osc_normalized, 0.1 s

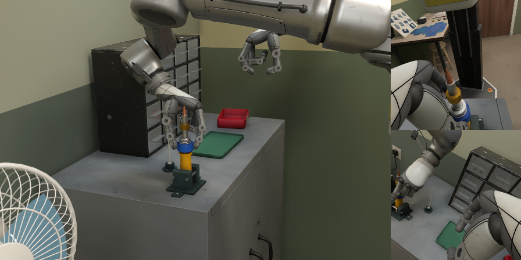R 497 -93 1136, -9 23 -97, 93 37 0, 15, tips 16 28 122, 17 73 124, 6 47 80, -11 44 71. L 554 167 1010, -22 32 -92, 82 57 0, 18, tips 15 -26 134, 17 -74 135, 7 -48 68, -11 -46 61. Base. Camera -66 1000 1364, 55 -78 -30, -82 -57 -2

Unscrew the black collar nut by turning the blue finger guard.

[-0.002, 0.004, 0.001, 0.000, 0.000, 0.000, 0.71, 0.000, 0.000, 0.000, 0.000, 0.000, 0.000, 0.000, 0.000, 0.000, 0.000, 0.000, 0.000, -0.001, 0.005, -0.005, -0.004, -0.003, 0.349, 0.94, 0.000, 0.000, 0.000, 0.000, 0.000, 0.000, 0.000, 0.000, 0.000, 0.000, 0.000, 0.000, 0.000, 0.000, 0.000]
